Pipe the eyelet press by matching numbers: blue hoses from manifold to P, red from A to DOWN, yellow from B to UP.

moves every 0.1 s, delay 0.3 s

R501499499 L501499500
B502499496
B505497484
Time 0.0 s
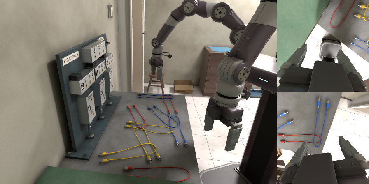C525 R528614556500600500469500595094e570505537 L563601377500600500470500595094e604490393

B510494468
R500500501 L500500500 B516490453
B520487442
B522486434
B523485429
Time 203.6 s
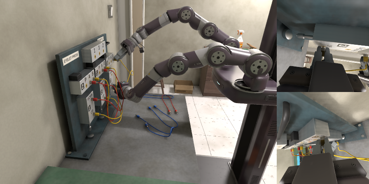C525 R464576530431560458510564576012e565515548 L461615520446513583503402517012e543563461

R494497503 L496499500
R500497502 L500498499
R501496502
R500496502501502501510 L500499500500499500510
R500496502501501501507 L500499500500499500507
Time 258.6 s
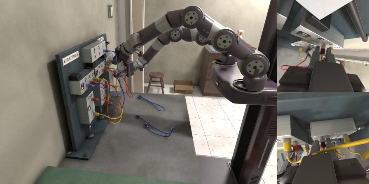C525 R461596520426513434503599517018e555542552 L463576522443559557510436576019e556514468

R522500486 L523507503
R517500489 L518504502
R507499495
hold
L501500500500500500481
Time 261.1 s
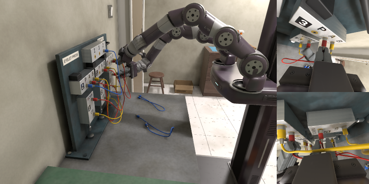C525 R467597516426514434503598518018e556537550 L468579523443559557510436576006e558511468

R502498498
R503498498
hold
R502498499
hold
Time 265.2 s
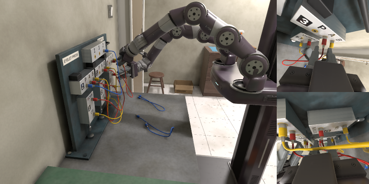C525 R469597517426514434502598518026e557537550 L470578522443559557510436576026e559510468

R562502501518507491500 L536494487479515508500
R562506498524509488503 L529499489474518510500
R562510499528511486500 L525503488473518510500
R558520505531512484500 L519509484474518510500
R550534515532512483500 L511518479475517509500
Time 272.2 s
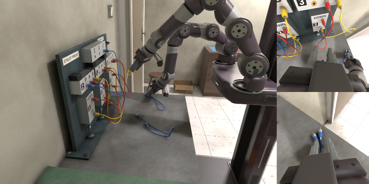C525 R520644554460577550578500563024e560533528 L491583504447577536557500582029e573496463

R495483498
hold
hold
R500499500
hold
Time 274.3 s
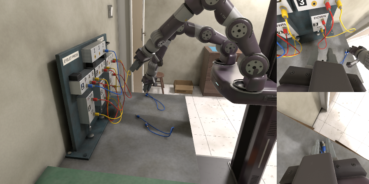C525 R511643564480592533586500551019e558530543 L491583504447577536557500582029e573496463

R500512500
R500513500
R500509499
R501505499
hold
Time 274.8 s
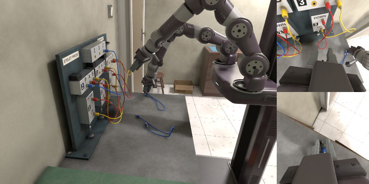C525 R511647564480592533586500551019e557533543 L492583504447577536557500582029e573496463

hold
R501500500500500500481
hold
hold
hold
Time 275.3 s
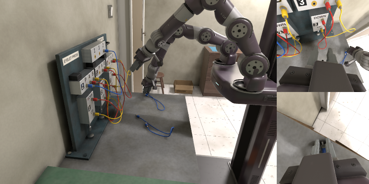C525 R511649564480592533586500551018e556535543 L492583504447577536557500582029e573496463

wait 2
R501491500
R501482499
R499477498500498500500
R496478495500496500500
R490483489500493500500
R484489483500491499500
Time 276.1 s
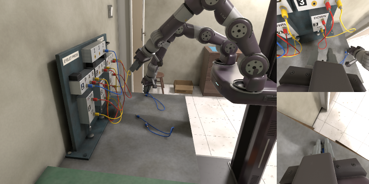C525 R511645564480592533586500551012e557532543 L491583504447577536557500582029e573496463

R480497479500489499500
R479504478500487500500
R482511481500488501500
R485515484500490501500
R490516489
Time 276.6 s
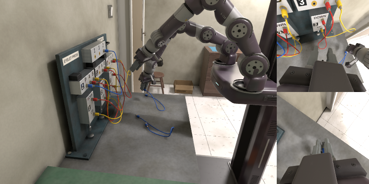C525 R504638557477592531578499563012e558529540 L492583504447577536557500582029e573496463

R495516495
R499513498
R501509499499499500515
hold
hold
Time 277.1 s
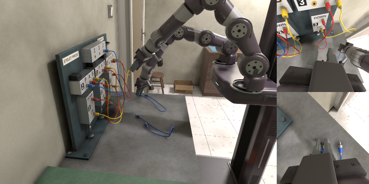C525 R497646550472592527569499573012e555538536 L491583504447577536557500582029e573496463

hold
hold
hold
R501487500
R502473500501501501500
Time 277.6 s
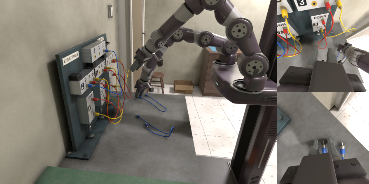C525 R497649550472592526568500573027e554540537 L492583504447577536557500582029e573496463

R507464500504501504500
R514463500507502506500
R522468500508503508500
R527476501509504509500
R535484500510504510500
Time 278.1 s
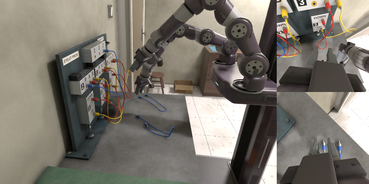C525 R498640550470591529569500573027e557531536 L491583504447577536557500582029e573496463

R538491499511503510500e509489481
R527504498507502507500
R511516499
R503514500
R502505501
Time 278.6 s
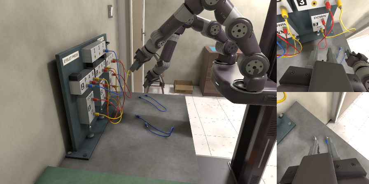C525 R513628550458579545573500569027e564519529 L492583504447577536557500582029e573496463

hold
hold
hold
hold
R495515507
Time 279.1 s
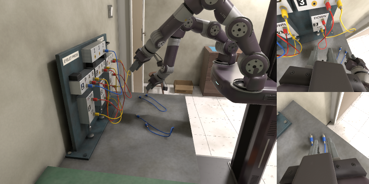C525 R516633550457577547574500568027e563523527 L491583504447577536557500582029e573495464

R490530513500501500500
R491533513
R494527508
R497519504
R500512501
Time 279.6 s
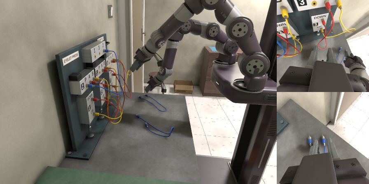C525 R514639553457577548574499567027e560529528 L492583504447577536557500582029e573495464

hold
R501503500
hold
hold
R501503500500500499473
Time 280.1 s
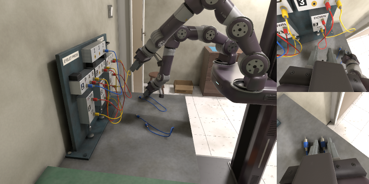C525 R512648555457577548574500567027e557538530 L492583504447577536557500582029e573495464

hold
hold
R503503501
R503501501 L504499500
R503490501 L515501499499500500500
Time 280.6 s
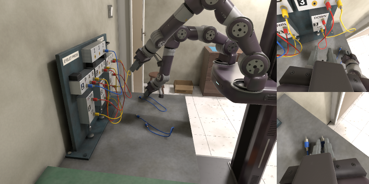C525 R511648555457577548574500567012e557538530 L491583504447577536557500582029e573496464

R503477501499499500500 L527504500497500500500
R501470501496493502500 L533515507495500500500
R501474502494486504500 L531527516494500500500
R501481503492482505500 L523533521495500500500
R501487504491482504500 L516533522496501501500
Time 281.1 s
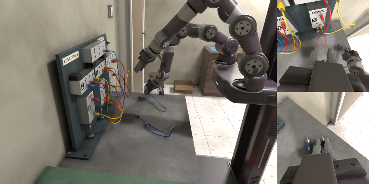C525 R512642555456577546573501569012e558533530 L498584504447578534557503582029e576494464

R503491505491482504500 L512532523497502502500
R504492506492482504500 L511531523498503502500
R505492506491482505500 L511532524500504502500
R505491507491481505500 L510532526502505502500
R507491509491481505500 L509533527504507501500
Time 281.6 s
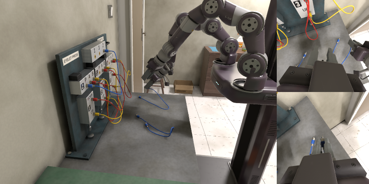C525 R513634557440578518547517587012e564522544 L508602516446579528558510581029e579504472

R508490512491482504500 L508533527504508500500
R510490515494488503500 L508534527505508499500
R510491518 L505534529505508498500
R505494512499498501500 L495531527505507497500
R501497504500499500500 L485525523504506496500e479533511
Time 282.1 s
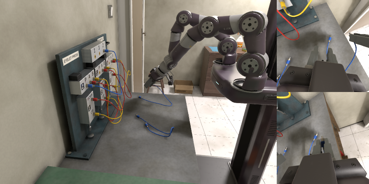C525 R516629563433573486516533593012e570520564 L513620530449577537566508575029e581525477

L479514514503504498500e477519509
L480504506e482509506
L488498502e490504502
Le496503500
hold
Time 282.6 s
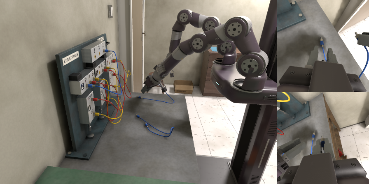C525 R517628567433572483513534593012e573519570 L507633542456577546573501568029e574543482

hold
hold
hold
R501498498 L500499498
R500498498 L500498498
L500498498
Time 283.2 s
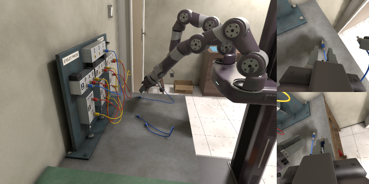C525 R518628567433572483513534593012e573519570 L505633542456577547573501568029e572544482

hold
R501499499
hold
L499503503500494500500
L497510511500484500500
L495516514500478500500
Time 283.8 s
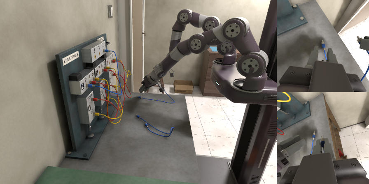C525 R517628567433572483513534593012e573519569 L505633542456577547573501568029e572544482

L493518512500479500500
L493520508500485500500
L493522505
L495521503
L498515501
